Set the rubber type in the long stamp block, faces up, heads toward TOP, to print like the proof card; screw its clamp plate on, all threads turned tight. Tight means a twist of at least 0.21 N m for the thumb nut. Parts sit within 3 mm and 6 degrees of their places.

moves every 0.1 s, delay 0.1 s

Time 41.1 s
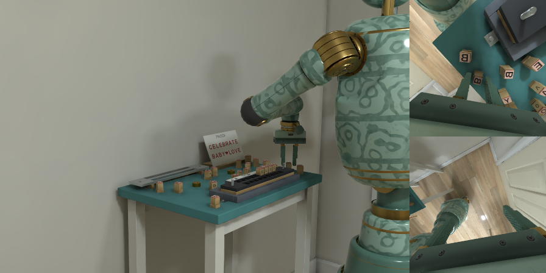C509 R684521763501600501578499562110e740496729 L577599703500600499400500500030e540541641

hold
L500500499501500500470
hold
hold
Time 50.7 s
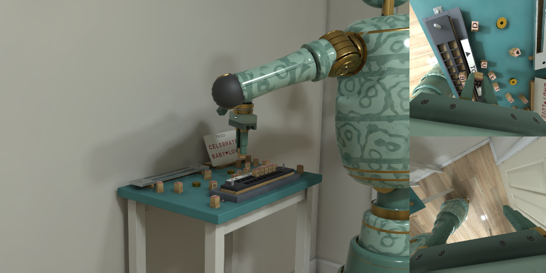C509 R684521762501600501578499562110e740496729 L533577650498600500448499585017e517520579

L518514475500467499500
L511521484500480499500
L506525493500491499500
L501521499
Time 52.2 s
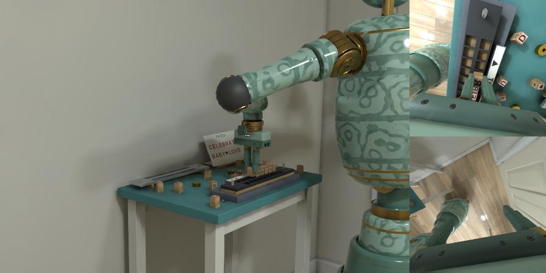C509 R684521762501600501578499562110e740496729 L538590643499600500423500564017e520522574

L501506500
L500506499
L500505499
hold
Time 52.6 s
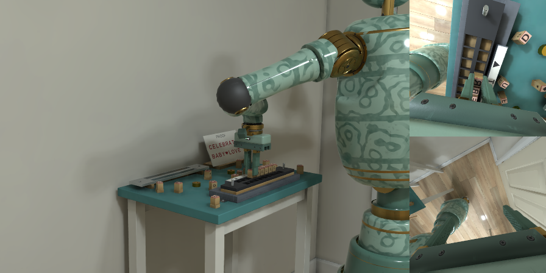C509 R684521762501600501578499562110e740496729 L538592643499600500424500564017e520524574

L500501500500500500510
L500500500500500500504
hold
hold
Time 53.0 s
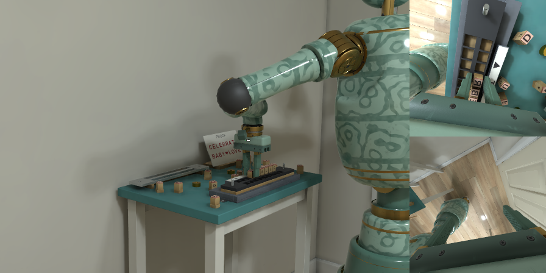C509 R684521762501600501578499562110e740496729 L538593643499600500423500564021e520524574

hold
hold
L500490500
L501480501500501500500
L502473509500508500500
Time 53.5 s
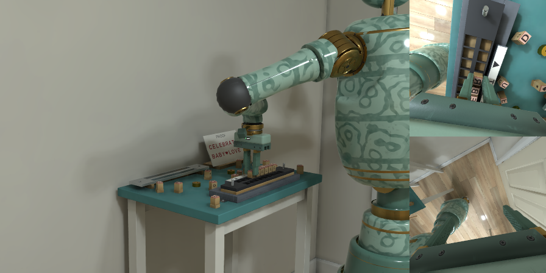C509 R684521762501600501578499562110e740496729 L538589643499600500424500565021e519522574

L503473519500517500509
L504481533500528500500e496515534
L506493544500537500500
L507499549500541500500
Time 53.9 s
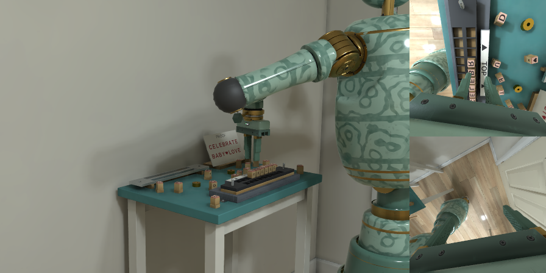C509 R684521762501600501578499562110e740497729 L539582655500600500452500588030e518527586

L507500550500543500500
L508500548500542500500
L508500549501542500500
L507500550501542501500
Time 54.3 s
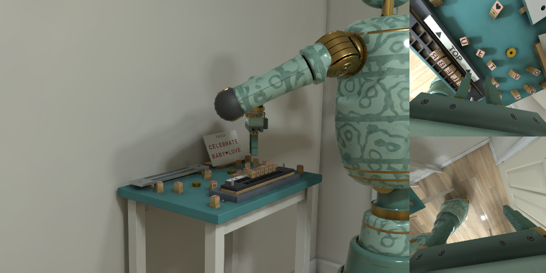C509 R684521762501600501578499562110e740497729 L543582676500600499512501599030e520533608

L507500549501542501500e517512546
L508500548501542500500e520511545
L507500549501543500500e523509545
L507500550501543500500
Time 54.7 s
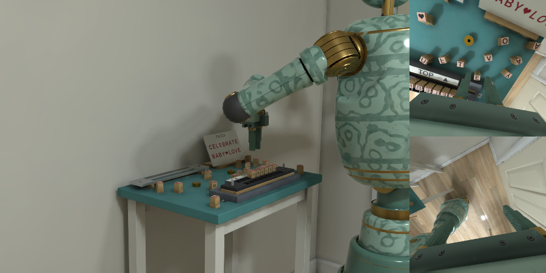C509 R684521762501600501578499562110e740496729 L546582696500600499567501574030e528537627

L507501549501542500500
L507504548501541501500
L506509544501537501500
L504519532501527500500
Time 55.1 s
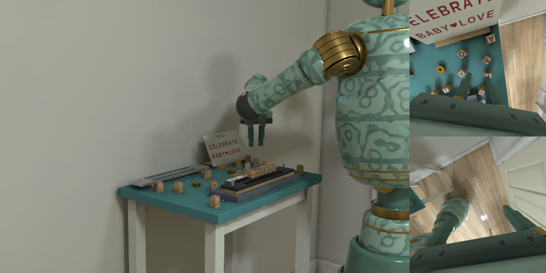C509 R684521762501600501578499562110e740496729 L549583716500600499597501525030e540537645

L502526517502515500500
L500524506502506501500
L499516501
hold
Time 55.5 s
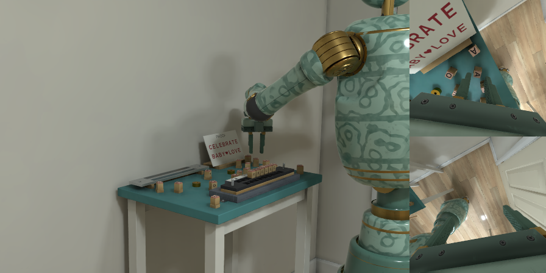C509 R684521762501600501578499562110e740496729 L549592721499600500599501511030e546539648

L499502499
hold
hold
L500500500
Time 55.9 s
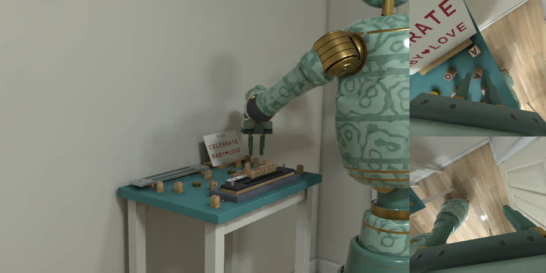C509 R684521762501600501578499562110e740496729 L549593720499600500599501511030e545540648

hold
L500501500
L500505499
L500510499500501499500
L500512499
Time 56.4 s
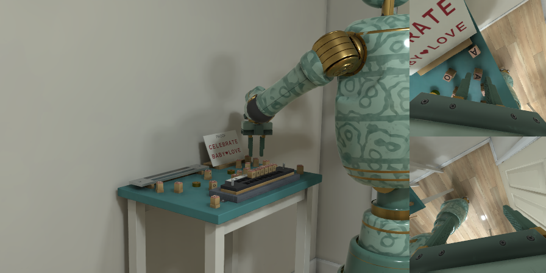C509 R684521763501600501578499562110e740496729 L549594720499600500599501511030e546540648

L500511500
L500508499
L500505500
hold
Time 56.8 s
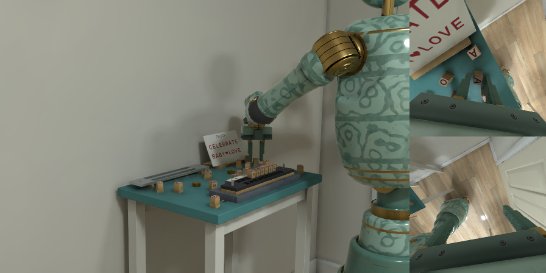C509 R684521763501600501578499562110e740496729 L549599720500600500599500511030e547541648

hold
hold
L500500499499500500470
hold
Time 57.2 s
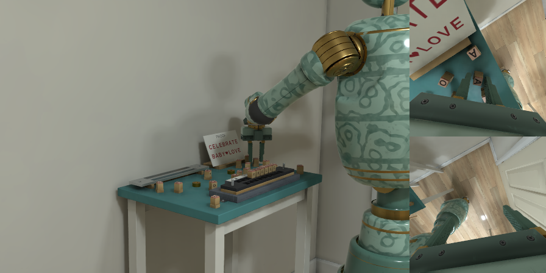C509 R684521762501600501578499562110e740496729 L549599720500600500599500511017e547541648

hold
hold
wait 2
L500490500
L500479499500500501500
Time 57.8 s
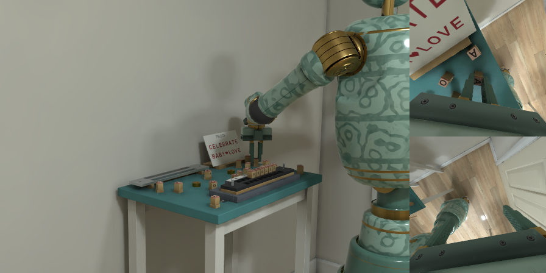C509 R684521763501600501578499562110e740496729 L549598720500600499599500511017e547541648

L499463496500497501500
L499453489500492500500
L495455476500480499500
L493469462499470499500
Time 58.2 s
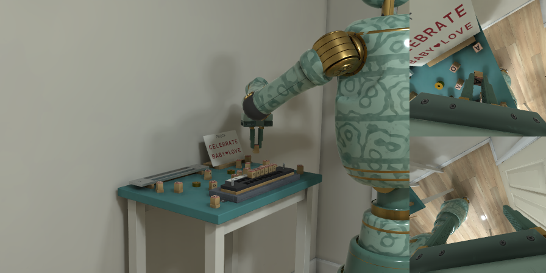C509 R684521763501600501578499562110e740496729 L549583718499600501598501519017e542538647

L491484453499463499500
L491494449499459500500
L492500449499459499500
L491500450499459499500
